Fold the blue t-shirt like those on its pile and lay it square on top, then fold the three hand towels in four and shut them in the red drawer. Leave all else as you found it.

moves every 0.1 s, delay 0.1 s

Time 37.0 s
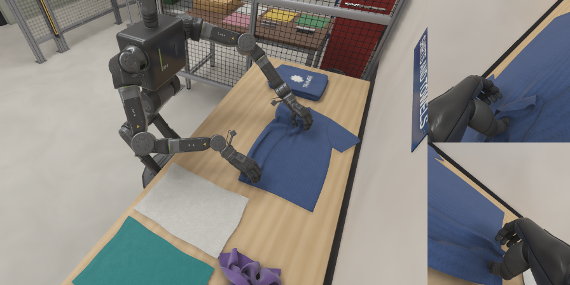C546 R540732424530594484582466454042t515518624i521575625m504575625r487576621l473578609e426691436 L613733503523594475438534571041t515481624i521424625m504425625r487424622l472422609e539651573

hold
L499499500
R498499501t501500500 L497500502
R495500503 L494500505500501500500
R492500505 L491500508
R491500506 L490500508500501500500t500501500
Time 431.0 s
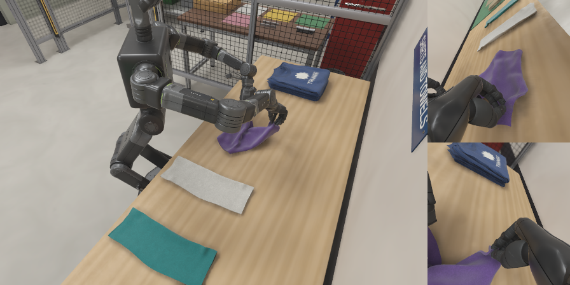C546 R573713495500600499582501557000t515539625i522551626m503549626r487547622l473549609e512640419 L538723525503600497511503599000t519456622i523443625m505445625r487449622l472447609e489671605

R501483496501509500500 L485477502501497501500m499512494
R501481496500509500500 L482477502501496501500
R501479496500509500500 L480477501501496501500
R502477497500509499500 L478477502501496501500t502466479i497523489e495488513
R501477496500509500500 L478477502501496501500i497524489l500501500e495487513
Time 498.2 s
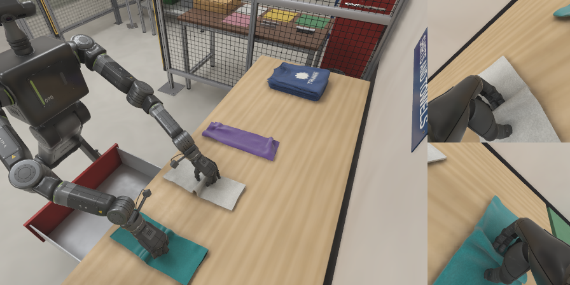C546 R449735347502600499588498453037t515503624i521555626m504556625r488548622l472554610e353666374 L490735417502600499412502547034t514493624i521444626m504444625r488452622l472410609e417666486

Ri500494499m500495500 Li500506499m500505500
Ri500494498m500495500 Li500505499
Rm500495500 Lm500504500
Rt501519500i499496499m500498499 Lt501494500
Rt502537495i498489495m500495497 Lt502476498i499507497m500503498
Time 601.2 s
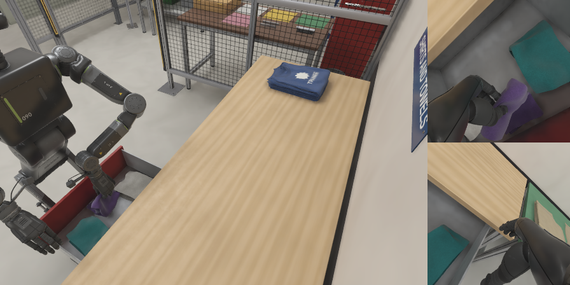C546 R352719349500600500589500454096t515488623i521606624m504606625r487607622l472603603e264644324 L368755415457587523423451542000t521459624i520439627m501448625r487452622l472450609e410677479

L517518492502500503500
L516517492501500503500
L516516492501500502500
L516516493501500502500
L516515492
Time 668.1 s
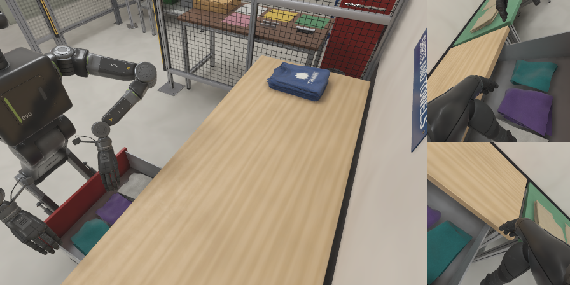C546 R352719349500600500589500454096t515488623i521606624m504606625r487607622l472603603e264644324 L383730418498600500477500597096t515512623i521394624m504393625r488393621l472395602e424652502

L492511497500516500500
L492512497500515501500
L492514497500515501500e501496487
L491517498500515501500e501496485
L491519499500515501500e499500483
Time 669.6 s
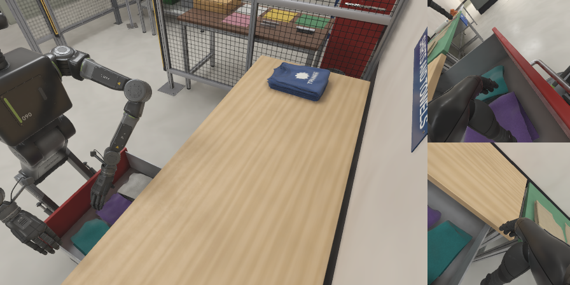C546 R352719348500600500589500454096t515488623i521606624m504606625r487607622l472603603e264644324 L369759415495600503547500588096t515512623i521394624m504393625r488393621l472395602e420656477

hold
hold
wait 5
Li501500500m501500500r500513502l500504502
Li502500500r500543494l501522507
Li502500500m502500500r502563467l506555495
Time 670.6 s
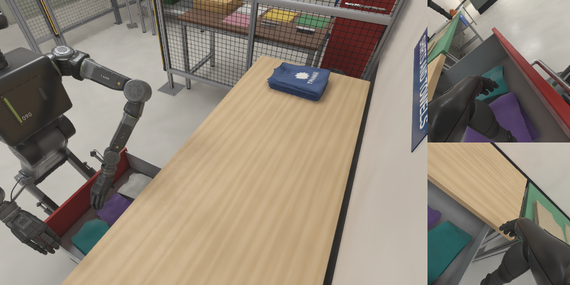C546 R352719349500600500589500454096t515488623i521606624m504606625r487607622l472603603e264644324 L369759415495600503547500588096t515512623i522394624m504393625r488401623l472398603e420655476

Li502500500r502551450l507561467
Lr502523456l505540454
Lr501504478l502512466
Ll500499484
Lr500500498
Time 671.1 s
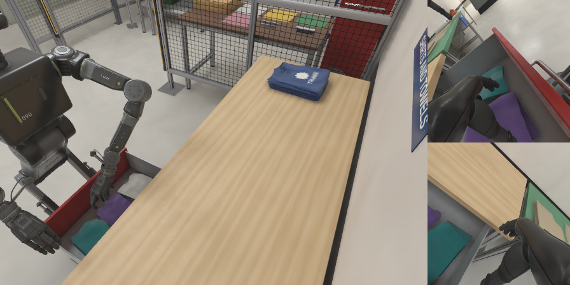C546 R352719349500600500589500454096t515488623i521606624m504606625r487607622l472603603e264644324 L369759415495600503547500588096t515512623i524394624m506393625r490460570l479462564e420655476

Lr500500498
Lr500499496
hold
Lr500500498
hold
hold
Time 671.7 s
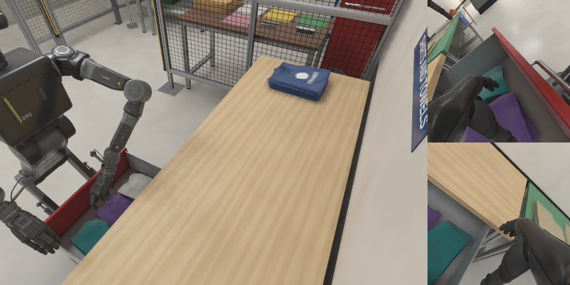C546 R352719349500600500589500454096t515488623i521606624m504606625r487607622l472603603e264644324 L369759415495600503547500588096t515512623i524394624m506393625r490460566l478461560e420655476

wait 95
L499502500t500492501i500508501m500504500
L498504498t500486501i500513501m500510500
L497505497t500484501i500515501m500513500
L497505497t500486500i500513500m500513500
L496506497t500486500i500513500m500513500
L497506497t500487500i500512500m500512500
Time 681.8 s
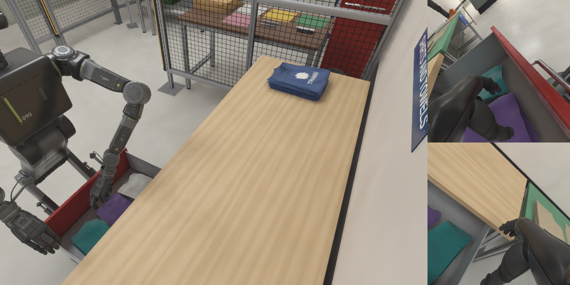C546 R352719349500600500589500454096t515488623i521606624m504606625r487607622l472603603e264644324 L368761413495600503547500588072t515496624i524411625m506407625r490460566l478461560e418658475

L497507498t500493500i500505500m500512500
L497507498t500496500i500505500m500505500
L497507498m500505500
L498507498t500497500m500501500l501500499
L498508498t501483497i499509499m500508498r500499498l501500498
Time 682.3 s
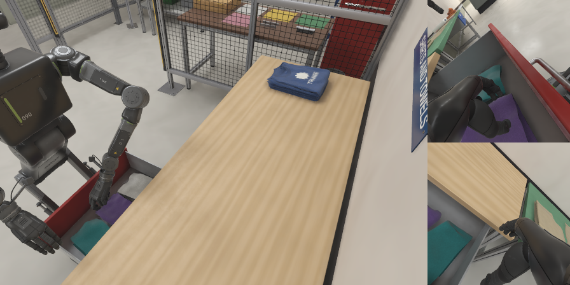C546 R352719349500600500589500454096t515488623i521606624m504606625r487607622l472603603e264644324 L366765412495600503547500588047t515484624i524423625m506421625r490460566l478461560e416661473

L499508499t500497500i500502500m500501500r500499500l501500500
L499508499499500499500t499503500i500498500
L499508500r500500501l500500501
L500508500
L500507501
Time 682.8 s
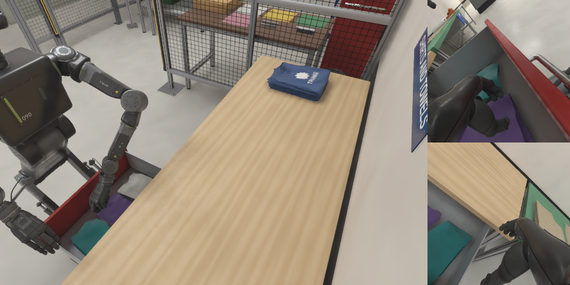C546 R352719349500600500589500454096t515488623i521606624m504606625r487607622l472603603e264644324 L366770411496600502547500588042t515481624i524424625m506423625r490459566l479461560e414666473

L500508501
L501507501
L500507500
L500507500
L500506501
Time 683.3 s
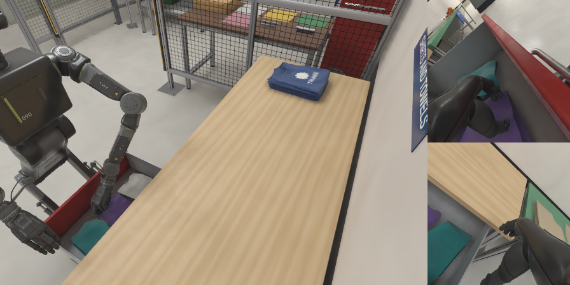C546 R352719349500600500589500454096t515488623i521606624m504606625r487607622l472603603e264644324 L366774411496600502547500588044t515482624i524423625m506423625r490460566l479461560e413669473

L501505501
L500503501
hold
hold
hold
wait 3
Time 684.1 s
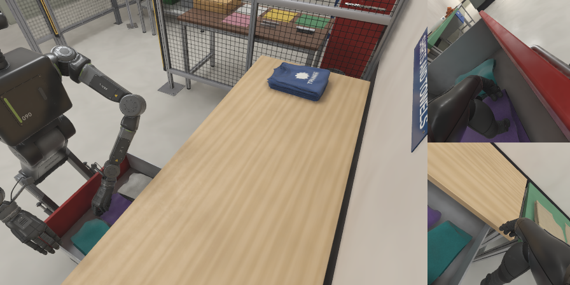C546 R352719349500600500589500454096t515488623i521606624m504606625r487607622l472603603e264644324 L366776411496600502547500588044t515482624i524423625m506423625r490460566l479461560e412671473

hold
L500501501
hold
L500501500
L501501500m501500500
L500502501
Lt501501501m501500501
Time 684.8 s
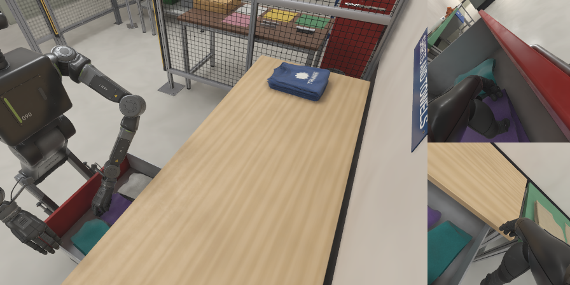C546 R352719349500600500589500454096t515488623i521606624m504606625r487607622l472603603e264644324 L366777411496600502547500588044t515483624i524423625m506423625r490460566l479461560e411672473

hold
L501501501
hold
L500501501m499500500
L500502501
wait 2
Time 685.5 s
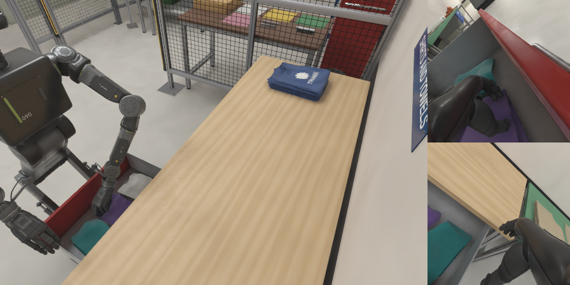C546 R352719349500600500589500454096t515488623i521606624m504606625r487607622l472603603e264644324 L366778411496600502547500588044t515483625i524423625m506423625r490460566l479461560e411672473

hold
hold
Lt501501500
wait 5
Lm501499500
hold
hold
hold
Lt501501499
hold
Lm499500500
hold
hold
Lt500500501
hold
Lt500494500i500503500m500503500r500500499l500500499
Lt501488499i500506500m500506499r500500497l500500497
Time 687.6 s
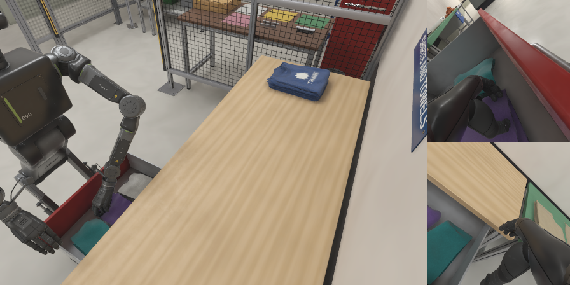C546 R352719349500600500589500454096t515488623i521606624m504606625r487607622l472603603e264644324 L365778411496600502547500588045t515483624i524423625m506424625r490460566l479461560e411672473

Ll501500497
Lt501493499r500500497
Lt500498500i500503500m500503500r500500497l501499497
Lt500501501i500501500
Lm500501501r500499497
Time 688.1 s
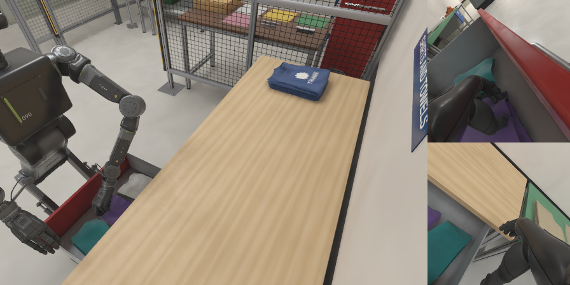C546 R352719349500600500589500454096t515488623i521606624m504606625r487607622l472603603e264644324 L366778411496600502547500588029t516474623i524430625m506429624r490460562l479460556e411672473

Li500501500m500501501r500499499
Lr500499501l500500501
Lt499501500m500501500r500500502
Li500501500m500501500l500500502
Lr500501502
Ll500501502
hold
Lr500500501
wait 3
Ll500500501
Lr499500501
hold
L501501502t501490498i499505499m500506499l500500499
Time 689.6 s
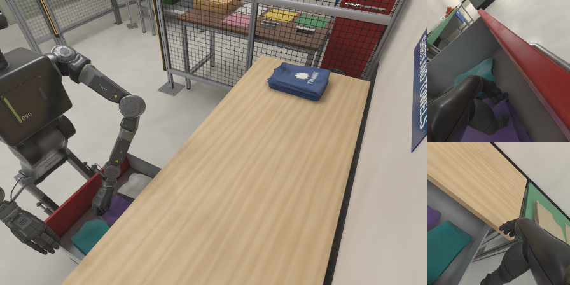C546 R352719349500600500589500454096t515488623i521606624m504606625r487607622l472603603e264644324 L365778411496600502547500588028t515474624i524431625m506431625r490460564l478461559e411672473

L502502503t502475492i499513497m500513496r500499498l501499498
L502502504t504462483i498520493m499519492r500500497
L502502504t504465483i498519493m499518492l501499497
L501501504i497518493m499517492r500500497
L502501504l500500498
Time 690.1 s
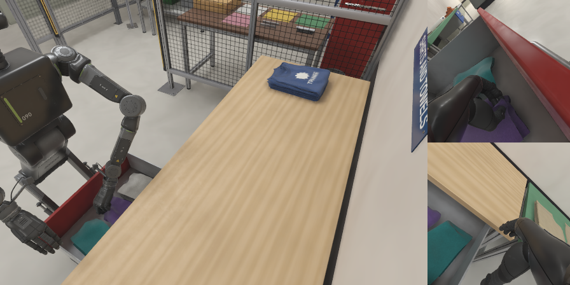C546 R352719349500600500589500454096t515488623i521606624m504606625r487607622l472603603e264644324 L366778412496600502547500588004t517458620i523438624m505439623r490460562l479460556e411672474

L502502505t503473485i498519493m500518492r500499497l500500498
L502502505t504473485i498520492l500500498
L502502505t504472484i498521492m500519491r500499497l500499498
L502503505t503471484i497521492m498519491l500499498
L502503505m498520491r500499498
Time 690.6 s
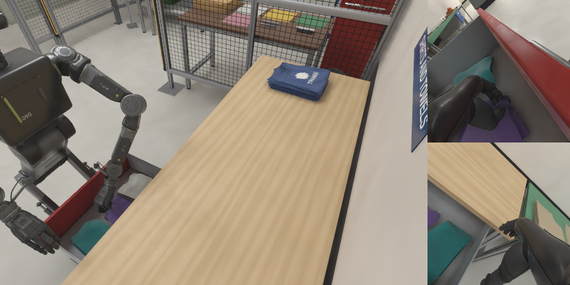C546 R352719349500600500589500454096t515488623i521606624m504606625r487607622l472603603e264644324 L367779413496600502547501588003t518458620i524439625m508440624r490459558l478459553e412673475

L503503506t503470483i496521491l500499499
Lr500499499
Li497522491
Lt503469483
hold
Lt503469482i499523490
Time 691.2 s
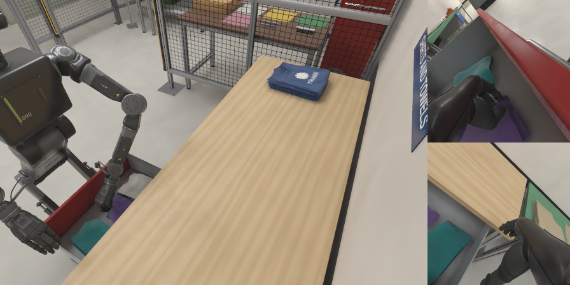C546 R351719349500600500589500454096t515488623i521606624m504606625r487607622l472603603e264644324 L367779414495600501547501588001t517458621i521439626m500443623r490457556l478458551e412673477

Lt503469482i499524490
Lm505517491
Lt502467481m504518491
Lt502466480i490518492
Lm503519490
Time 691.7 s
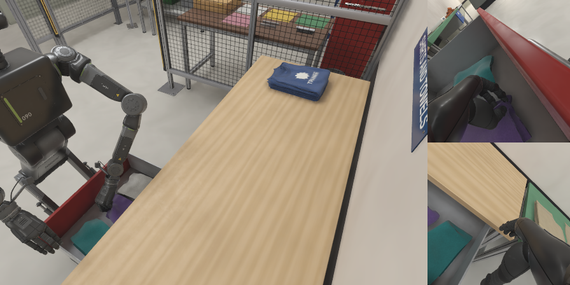C546 R352719349500600500589500454096t515488623i521606624m504606625r487607622l472603603e264644324 L368778414496600501547501588000t520459622i530444625m504443624r490457556l478458551e412672477

Lt501466480i491520491m499520489
Li495523489
hold
Li497524489
hold
L501499500500500500500
L500498501
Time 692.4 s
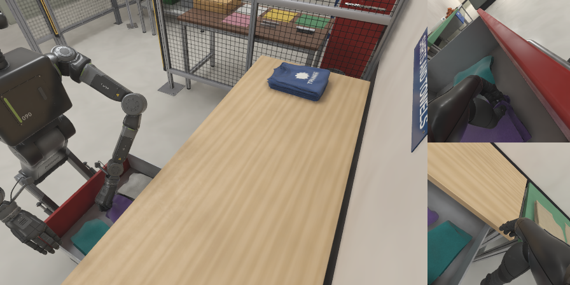C546 R352719349500600500589500454096t515488623i521606624m504606625r487607622l472603603e264644324 L367778414495600501547501588000t519457621i524441626m505443624r490457556l478458551e412672477

L501498502501500500500
L501495502
L501491501501499500500
L501489500501499500500m500520489
L502488499
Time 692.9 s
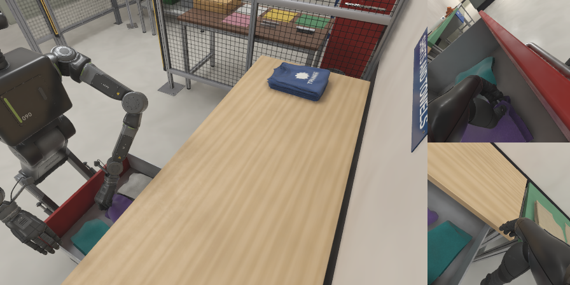C546 R352719349500600500589500454096t515488623i521606624m504606625r487607622l472603603e264644324 L368776415495600503547500588000t519457621i524441626m505443624r490457556l478458551e413670476

L502488499
L503488500
L504488499
L504488499
L504489499
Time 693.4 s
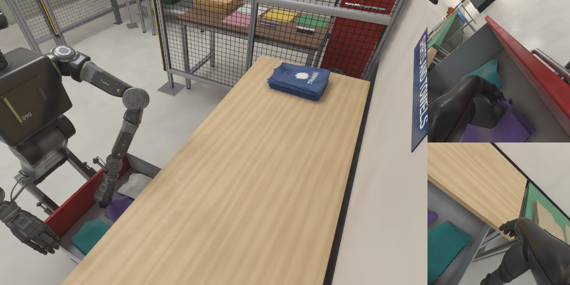C546 R352719349500600500589500454096t515488623i521606624m504606625r487607622l472603603e264644324 L369769414495600503547500588000t520457621i525441626m506443625r490457556l478458551e416665476

L504491499
L503494499
L501497500
hold
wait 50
L502494500
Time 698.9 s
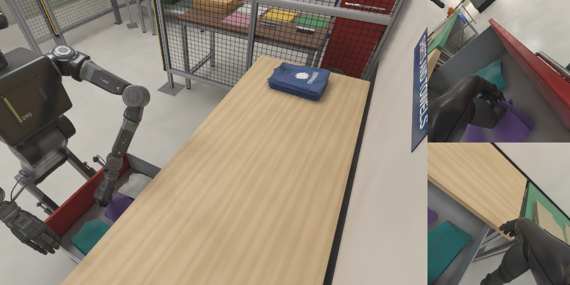C546 R352719349500600500589500454096t515488623i521606624m504606625r487607622l472603603e264644324 L371766413495600503547500588000t520457621i525441626m506443625r490457556l478458551e417661475

L503490499
L504488498
L504488498
L505487497
L506487497
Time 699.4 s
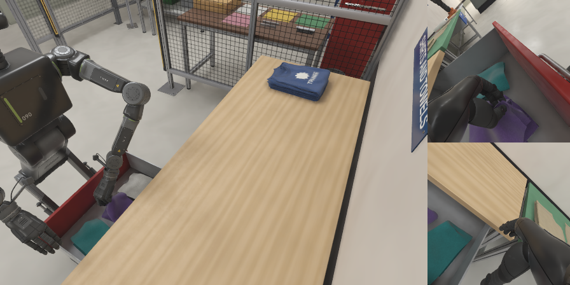C546 R352719349500600500589500454096t515488623i521606624m504606625r487607622l472603603e264644324 L372762412495600503547500588000t520457621i525441626m506443625r490457556l478458551e418656474

L507487496
L507487496
L508488496
L509488495
L509488495
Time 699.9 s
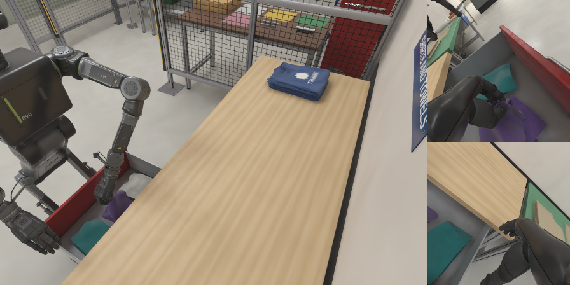C546 R352719349500600500589500454096t515488623i521606624m504606625r487607622l472603603e264644324 L376755410495600503547500588000t520457621i525441626m506443625r490457556l478458551e420649471

L510488494
L511488493
L512489493
L512492494
L511495494
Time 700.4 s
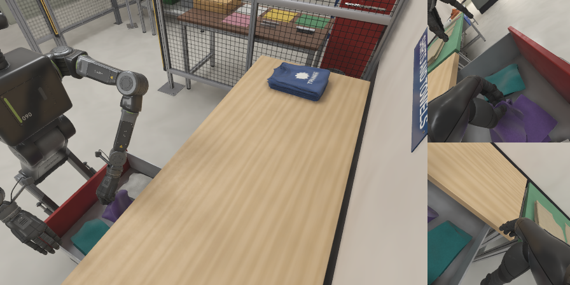C546 R352719349500600500589500454096t515488623i521606624m504606625r487607622l472603603e264644324 L381750406495600503547500588000t520457621i525441626m506443625r490457556l478458551e419640467

L510499495
L509502495
L507506496
L507509497
L506511497e497511496
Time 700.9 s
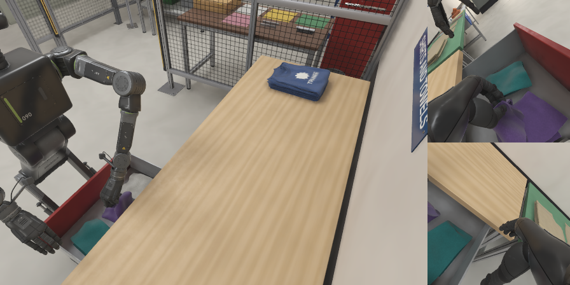C546 R352719349500600500589500454096t515488623i521606624m504606625r487607622l472603603e264644324 L386750403495600503547500588000t520457621i525441626m506443625r490457556l478458551e417638463

L506510497e498513498
L504507499
hold
hold
hold
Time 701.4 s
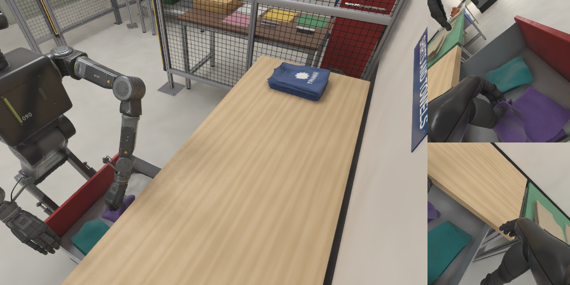C546 R352719349500600500589500454096t515488623i521606624m504606625r487607622l472603603e264644324 L389755402495600503547499588000t520457621i525441626m506443625r490457556l478458551e417642462

hold
hold
L499499501
hold
L499498501
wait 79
L500494500
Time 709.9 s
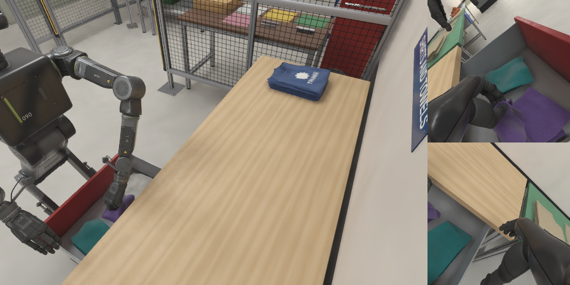C546 R352719349500600500589500454096t515488623i521606624m504606625r487607622l472603603e264644324 L388754402495600503547499588000t520457621i525441626m506443625r490457556l478458551e417642462

L500489500
L501486499
L502485498
L502485498
L503484498
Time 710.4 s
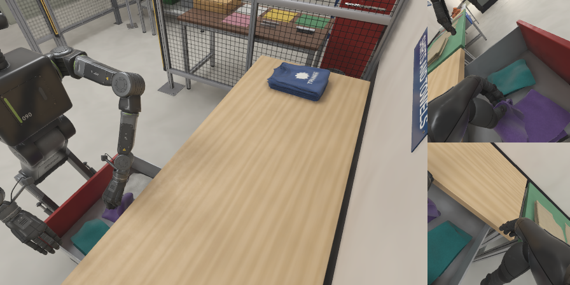C546 R352719349500600500589500454096t515488623i521606624m504606625r487607622l472603603e264644324 L389749401495600503547499588000t520457621i525441626m506443625r490457556l478458551e417638462

L504484497499500500500
L504485497
L505486497
L505486497e499488499
L506487496e499490499
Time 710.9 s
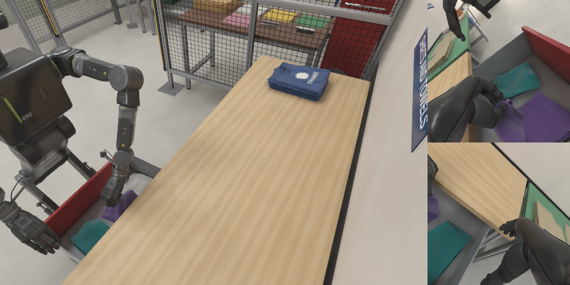C546 R352719349500600500589500454096t515488623i521606624m504606625r487607622l472603603e264644324 L391742399495600502547500588000t520457621i525441626m506443625r490457556l478458551e417630462

L508488495e499493499
L510489494
L511489494
L511491494
L510491494e499496499
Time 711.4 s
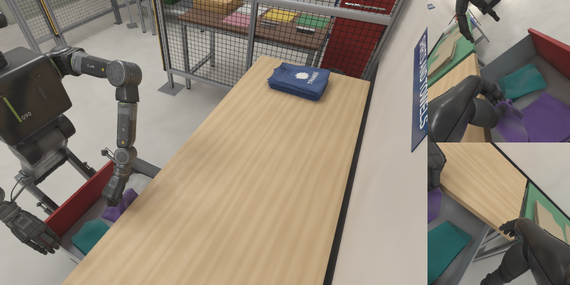C546 R352719349500600500589500454096t515488623i521606624m504606625r487607622l472603603e264644324 L395736396495600502547500588000t520457621i525441626m506443625r490457556l478458551e416626461

L510492495
L510493496
L506495497
hold
hold
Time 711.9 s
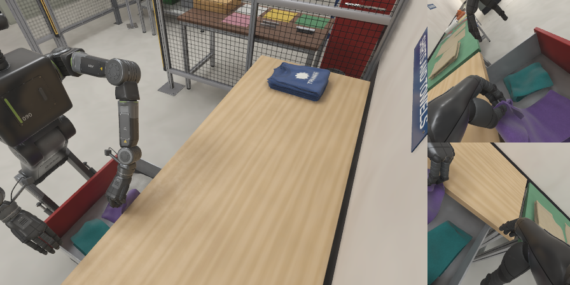C546 R352719349500600500589500454096t515488623i521606624m504606625r487607622l472603603e264645324 L400732393495600502547500588000t520457621i525441626m506443625r490457556l478458551e416624460

hold
hold
hold
hold
hold
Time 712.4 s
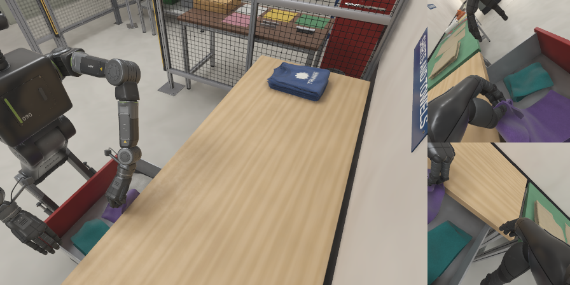C546 R352719349500600500589500454096t515488623i521606624m504606625r487607622l472603603e264645324 L400733393495600502547500588000t520457621i525441626m506443625r490457556l478458551e416624460

hold
hold
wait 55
L501503500
L502508500
L502511500e502514502
